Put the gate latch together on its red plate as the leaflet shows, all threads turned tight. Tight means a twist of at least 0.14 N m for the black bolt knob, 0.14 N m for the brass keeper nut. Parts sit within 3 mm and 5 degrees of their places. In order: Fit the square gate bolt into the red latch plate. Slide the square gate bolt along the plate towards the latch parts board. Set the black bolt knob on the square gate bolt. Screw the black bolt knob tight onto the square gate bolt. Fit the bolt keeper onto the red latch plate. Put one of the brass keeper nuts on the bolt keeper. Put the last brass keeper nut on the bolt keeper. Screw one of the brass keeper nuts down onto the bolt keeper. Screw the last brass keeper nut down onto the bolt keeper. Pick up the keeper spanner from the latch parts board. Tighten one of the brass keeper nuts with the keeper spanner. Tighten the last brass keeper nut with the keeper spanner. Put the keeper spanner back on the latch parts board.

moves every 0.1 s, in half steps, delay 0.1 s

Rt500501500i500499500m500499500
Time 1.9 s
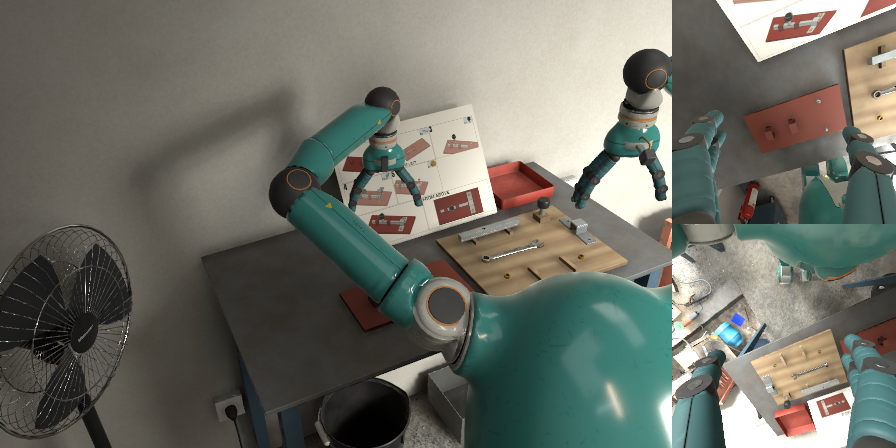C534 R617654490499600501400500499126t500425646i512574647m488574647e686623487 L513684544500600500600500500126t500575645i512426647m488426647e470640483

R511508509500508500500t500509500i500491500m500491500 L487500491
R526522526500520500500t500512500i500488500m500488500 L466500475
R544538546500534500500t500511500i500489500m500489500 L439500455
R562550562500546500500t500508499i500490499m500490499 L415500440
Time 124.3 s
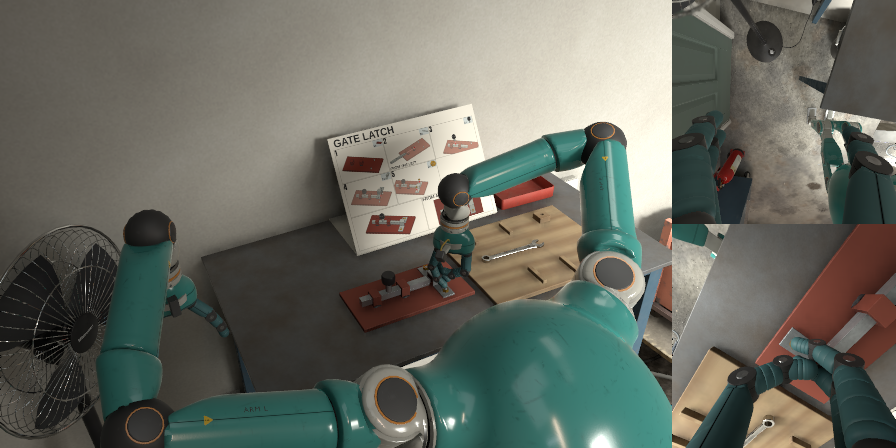C534 R547722520500600500407500537000t500520618i512516647m488515647e620648527 L421683437500600501586500551126t500575645i512426647m488426647e429653367

R497504515500382500500e499510504
R496504514500382500500e497510505
R492502512499382502500t500501498e494512506
R489502509499384502500t500501497e491512506
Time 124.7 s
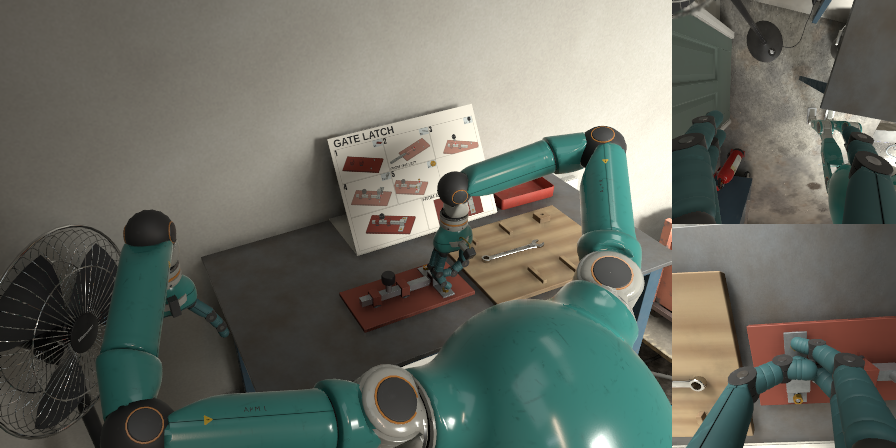C534 R547723523500600500412500452000t500520618i512516647m488515647e620650528 L421684437500600501586500551126t500575645i512426647m488426647e429653367

R488502507500384500500e488510507
R487504506500382500500e488510507
R488504504499390502500e487510506
R492516502500430500500
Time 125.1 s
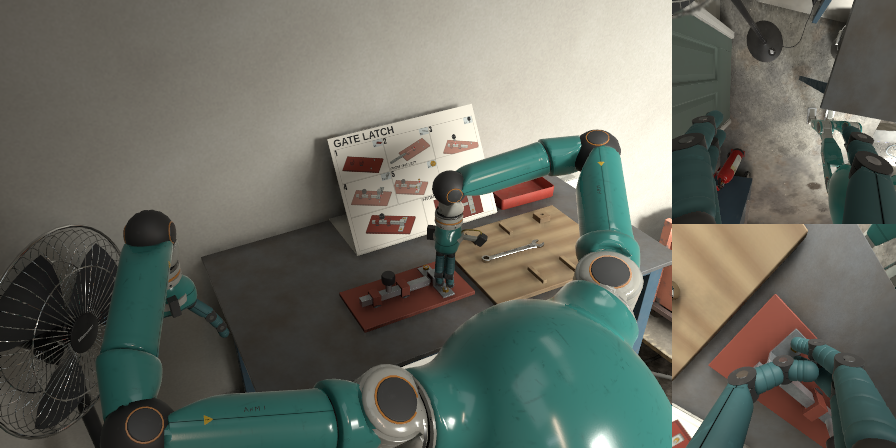C534 R544724525500600500490500400000t500520616i512515647m488515647e618653529 L420684437500600501586500551126t500575645i512426647m488426647e429653367

R497522501500482500500t500501500
R507518497500544500500t500500501
R513510499501594498500
R517510497501618498500t500500502m500500501e511494495
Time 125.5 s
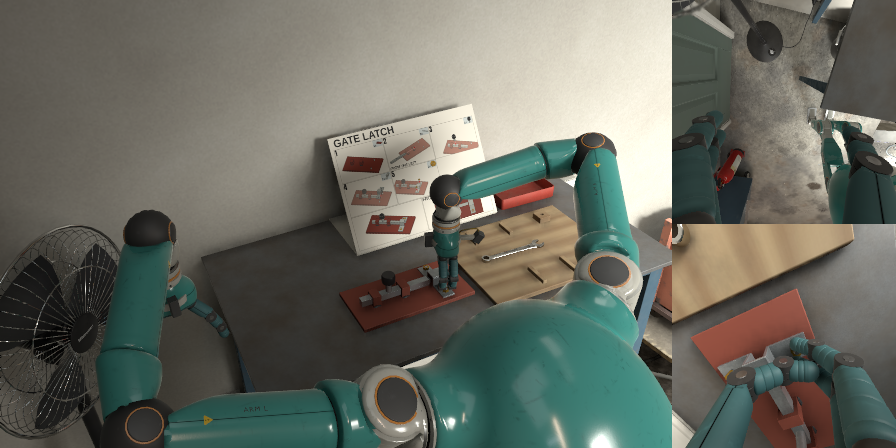C534 R544726525500600500488500401000t500521616i512513646m488514646e618654530 L421683437500600501586500551126t500575645i512426647m488426647e429653367

R516510494501624498500i500503502m500500502e512488493
R514510490501624498500t500500502i500504502e509488494
R510510488501624498500t500500503i500505503m500501503e505492496
R507510486501624498500t500500504i500506503e499494497
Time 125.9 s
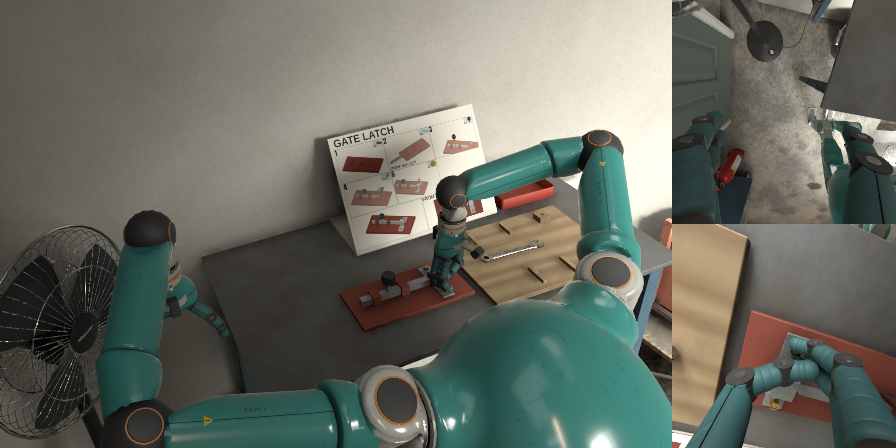C534 R547726523499600500415500447000t500521617i512514646m488514646e620652528 L421684437500600501586500551126t500575645i512426647m488426647e429653367

R504510486499622497500e497490498
R500512486499622497500
R497512486499624497500
R494512487499624497500e483492501
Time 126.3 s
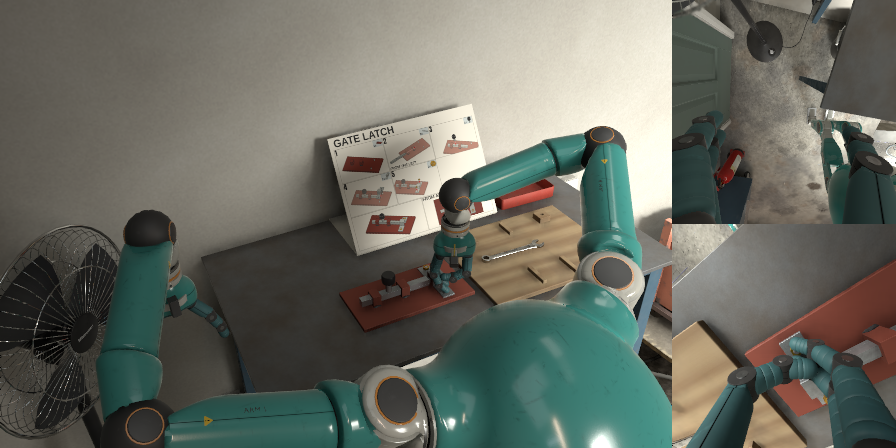C534 R547726520499600501406499533000t500520620i512514647m488514648e620650528 L421683437500600501586500551126t500575645i512426647m488426647e429653367

R491512489499624497500e480490501
R488512492499624497500e480490501
R486512496498624499500e478490500
R485512497500624500500e480492501
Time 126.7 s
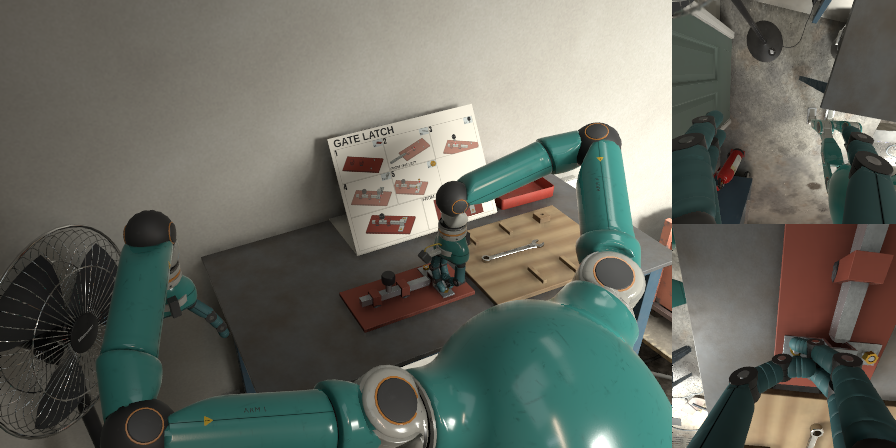C534 R545726518500600501467499594000t500519621i512514647m488514648e616647527 L421684437500600501586500551126t500575645i512426647m488426647e429653367

R484512502500624500500e478490500
R486512507498624499500e478492500
R487510508498616499500e481492500
R493502507498574499500
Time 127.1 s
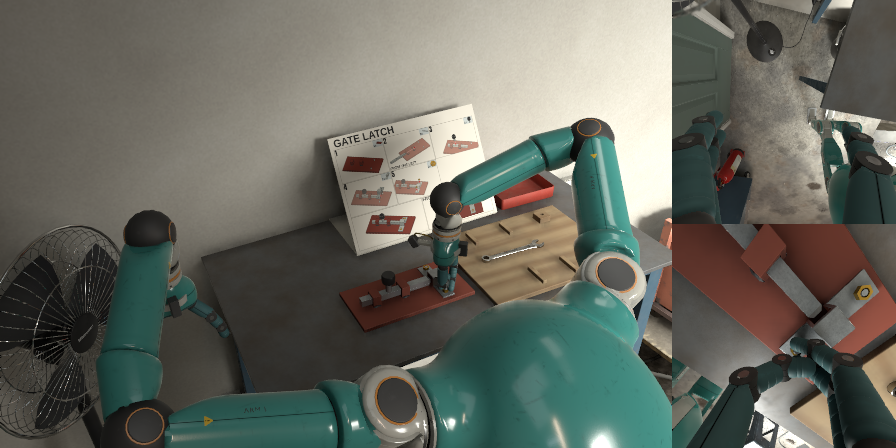C534 R542726518500600501553500585000t500520622i512515647m488514648e612644527 L421684437500600501586500551126t500575645i512426647m488426647e429653367

R500490507498520499500
R512480515500458500500t500501495i500498498m500499497
R519474522499418502500t500501496
R516484515499436502500i500496498
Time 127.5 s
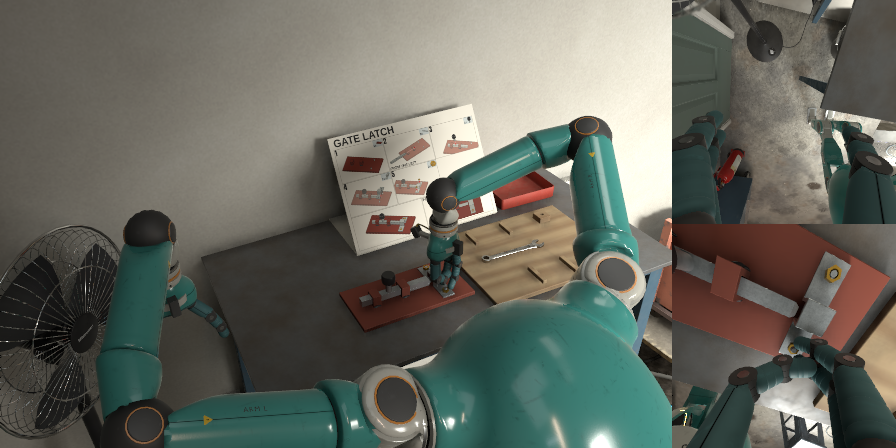C534 R542723520501600500559499581000t500520621i512518649m488517649e613644527 L420684437500600501586500551126t500575645i512426647m488426647e429653367

R507494507
R501500503500496500500t500501496m500499501
Rt500501495
R499500497500492500500
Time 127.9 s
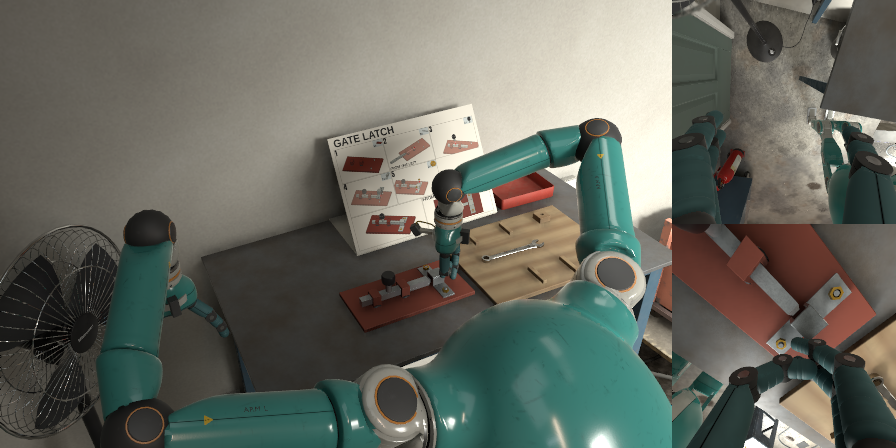C534 R544721522500600500533500594000t500520618i512516647m488515646e617645526 L420683437500600501586500551126t500575645i512426647m488426647e429653367

R499502494500452500500m500499500e497500501
R497502493500408500500
R500502493499388502500
R505504492497386501500e508510503
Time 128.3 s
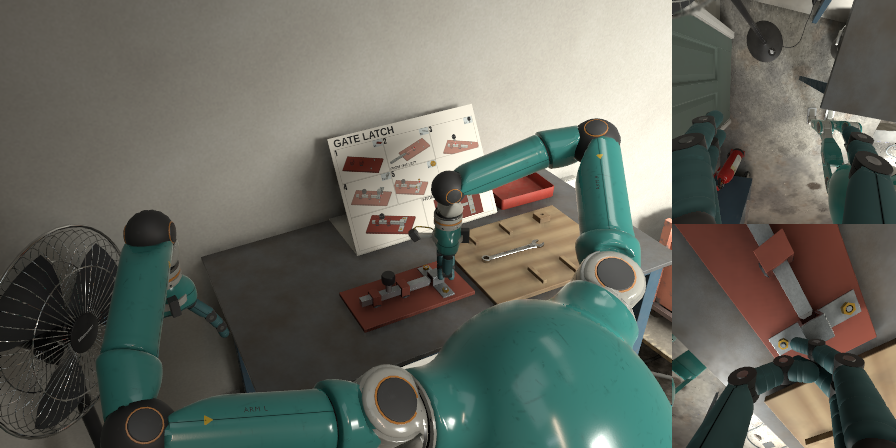C534 R544721521500600500489500599000t500520615i512515647m488515647e617647527 L421684437500600501586500551126t500575645i512426647m488426647e429653367

R509504494500384500500t500501500e509506501
R511502498500384500500t500500501e513510502
R513502502497384501500e516512501
R513504506497384501500t500500502e516512501
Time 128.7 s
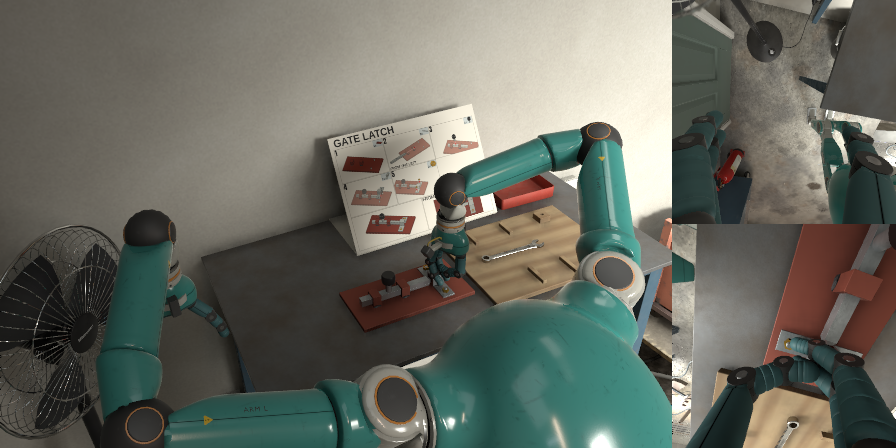C534 R546722520500600500417500556000t500521615i512515647m488515647e619649527 L421684437500600501586500551126t500575645i512426647m488426647e429653367

R508504510499384502500e511514502
R501504513500382500500t500500502e505510503
R498504513500384500500t500500503
R494502513499384502500
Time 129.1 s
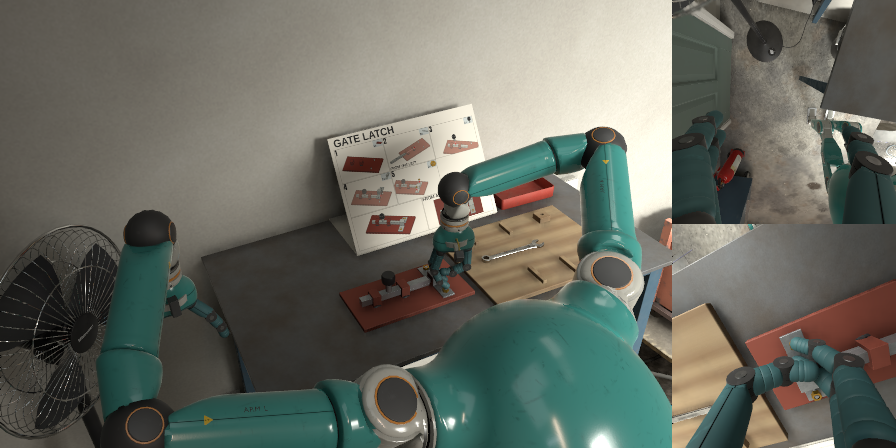C534 R547723522500600500404500473000t500521616i512515647m488515647e621651528 L421684437500600501586500551126t500575645i512426647m488426647e429653367

R491502513499384502500t500499504
R488502511500384500500t500499504e487506506
R487504506500384500500e485502505
R485504505499384502500t500500499e487508506
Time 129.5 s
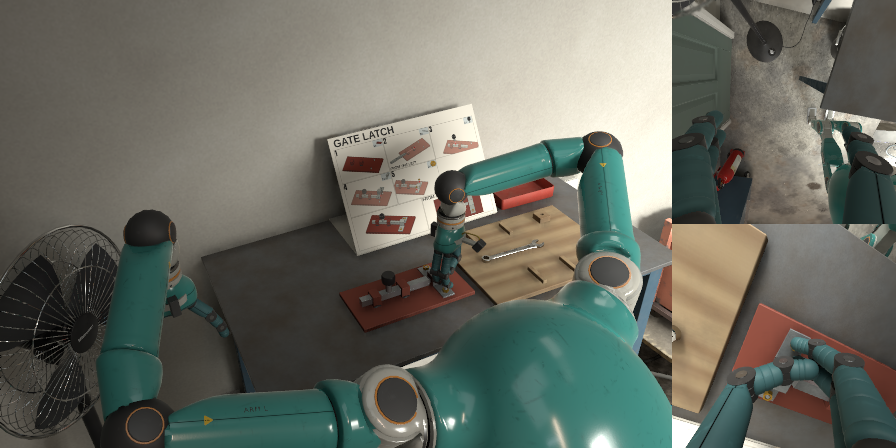C534 R545723525500600500458500409000t500521619i512515647m488515647e619653529 L421683437500600501586500551126t500575645i512426647m488426647e429653367

R486504500499382502500e488512507
R487504498500390500500t500500499e486512507
R491514499500432500500t500500499e489508505
R498524499500482500500t500501497e495510504
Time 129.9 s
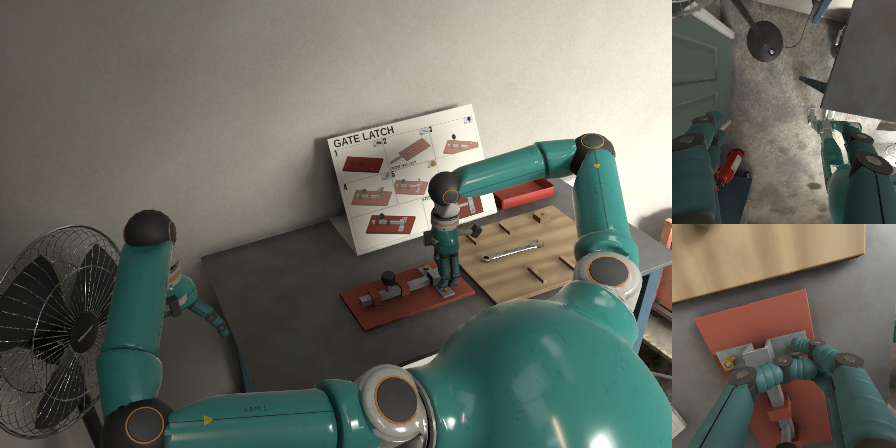C534 R542724525500600500536500407000t500520619i512515647m488515647e616656531 L421683437500600501586500551126t500575645i512426647m488426647e429653367

R506518502500544500500t500501496e504506501
R512516503500590500500t500501496e511502498
R515514503501612498500i500503504e512496496
R517512499501616498500i500503504e513492494
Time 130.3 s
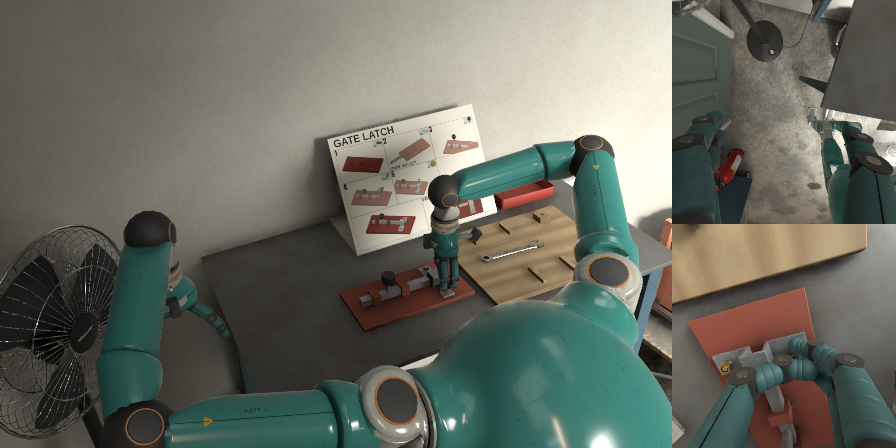C534 R543726525500600500498500400000t500520616i512511644m488515647e617655530 L421684437500600501586500551126t500575645i512426647m488426647e429653367

R518512495501616498500i500503504
R517512492501616498500t500501499i500506505
R515512488501618498500i500508505
R513512487501618498500t500501500i500511505e505492496
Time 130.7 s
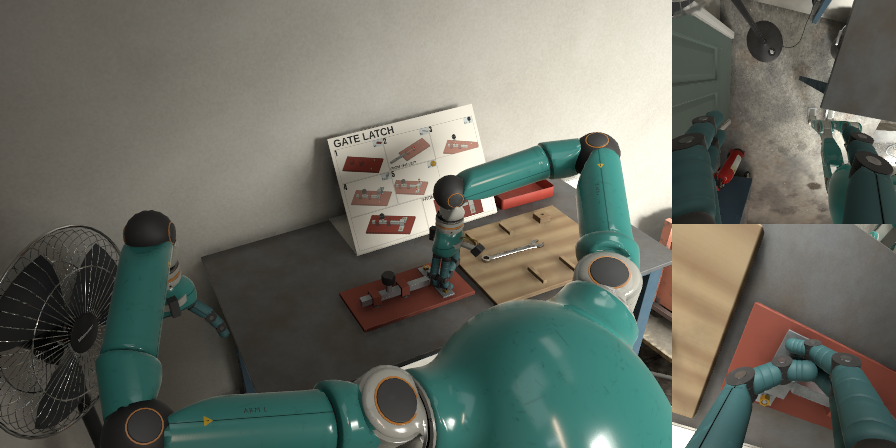C534 R546726524499600500424500435000t500519616i512510644m488515647e620654529 L420684437500600501586500551126t500575645i512426647m488426647e429653367

R510512485499616497500i500515506e501486496
R505512484499616497500t500501501i500518506
R500514481499618497500i500520506
R497514483501616498500t500501502i500521505
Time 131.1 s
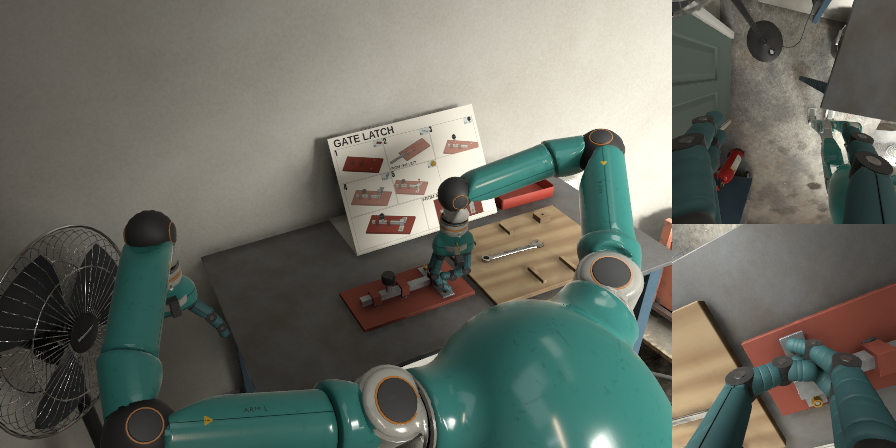C534 R547726521500600500401500515000t500520617i512511645m488515647e620652528 L421684437500600501586500551126t500575645i512426647m488426647e429653367

R493514486501616498500t500500503i500522505e486488500
R491510489501616498500t500500502i500517503
R489506491498616499500t500500499i500503501
R488508492498616499500i500497501
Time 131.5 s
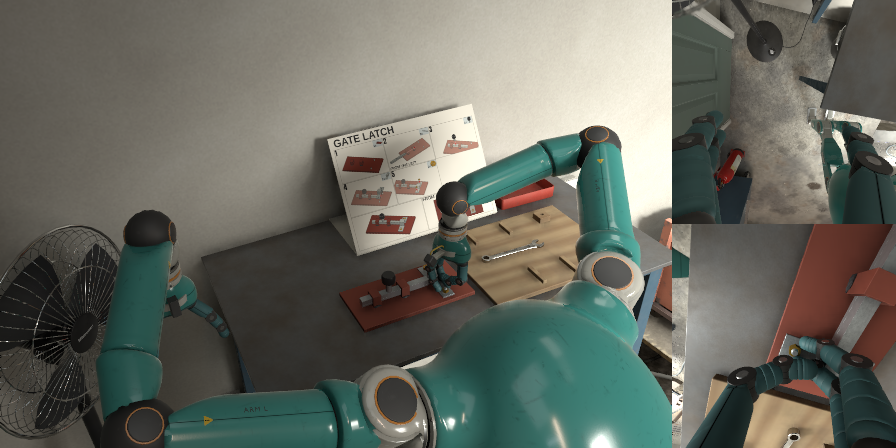C534 R546726519500600501436499577000t500520619i512526649m488515647e618650528 L421684437500600501586500551126t500575645i512426647m488426647e429653367

R487508498498618499500m500494499e477488499
R484506502498618499500m500492498
R486506503498618499500m500489497
R487506506500616500500t500500497m500486496
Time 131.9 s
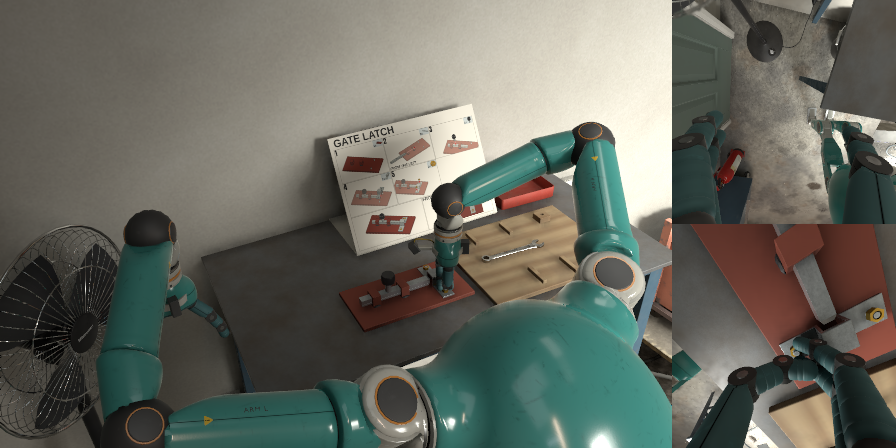C534 R543727518500600501516499599000t500520617i512518648m488518647e614647528 L421683437500600501586500551126t500575645i512426647m488426647e429653367

R487508508500616500500m500485495e482488498
R487504508498610499500t500500497m500486495e483484496
R491494506498570499500m500489496
R499484504500518500500m500495498
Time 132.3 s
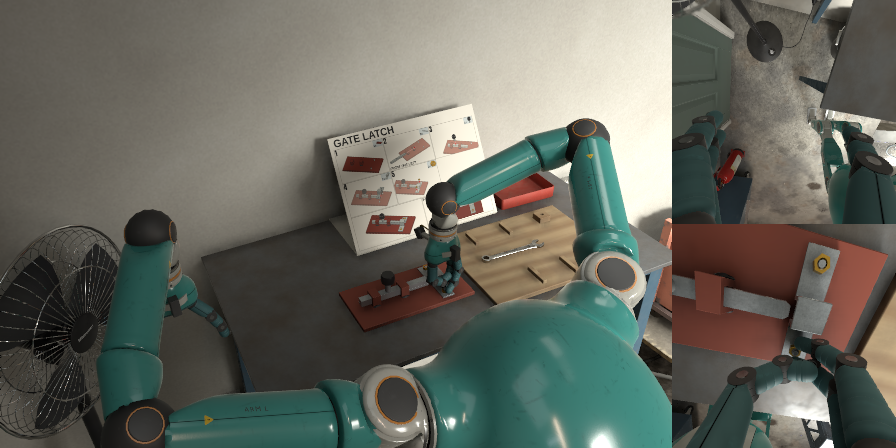C534 R541726519501600500587499550000t500519615i512521649m488509645e611645527 L421683437500600501586500551126t500575645i512426647m488426647e429653367

R513474509499458502500m500502500
R526472515499418502500m500505502
R521484512500438500500t500502499m500505502
R508496505500474500500t500501500m500504501
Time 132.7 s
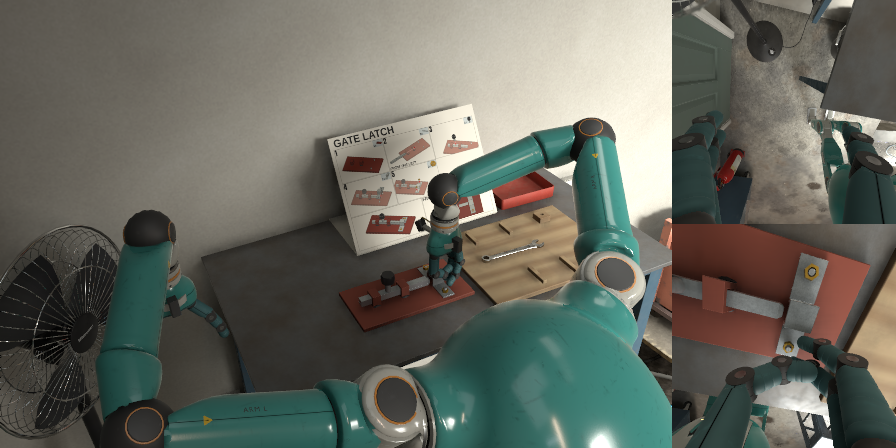C534 R544721522500600500566500575000t500519615i512523650m488512646e616645527 L421683437500600501586500551126t500575645i512426647m488426647e429653367

Rt500501501
Rm500501500
Rt500500502i500497499
Rt500500502i500494498
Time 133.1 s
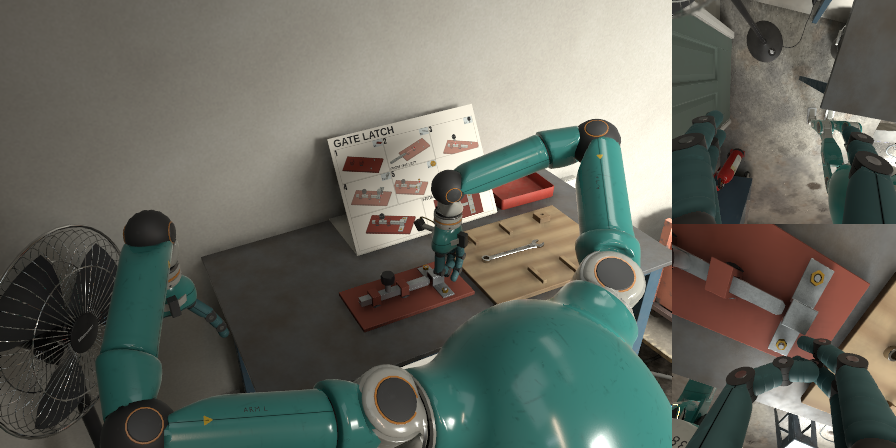C534 R544721522500600500562500579000t500521616i512523649m488515646e617646527 L421683437500600501586500551126t500575645i512426647m488426647e429653367

Ri500493497
Rt500500499i500494498
Rt500500498
hold
hold
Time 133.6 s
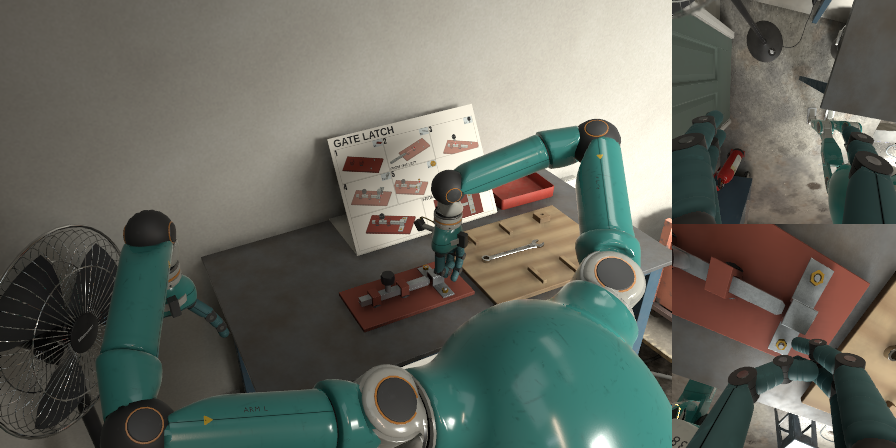C534 R544721522500600500562500579000t500520616i512516647m488515646e617646527 L421684437500600501586500551126t500575645i512426647m488426647e429653367

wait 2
Rt500501501
hold
Rt500500502
Rt500500502
R499500497500492500500t500500502
R498502496500454500500t500500503
R496504492499412502500t500499504e496504502
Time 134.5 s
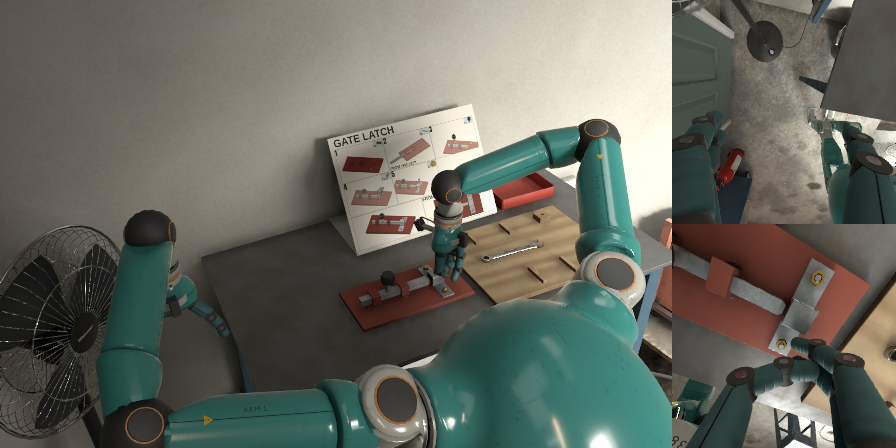C534 R544721522500600500556500583000t500521617i512516647m488515647e616646527 L421684437500600501586500551126t500575645i512426647m488426647e429653367

R499506490497392501500t500499503e498508503
R502506489500388500500t500499500e502510504
R507506490500388500500t500500499e507512504
R512504493499386502500e513512502
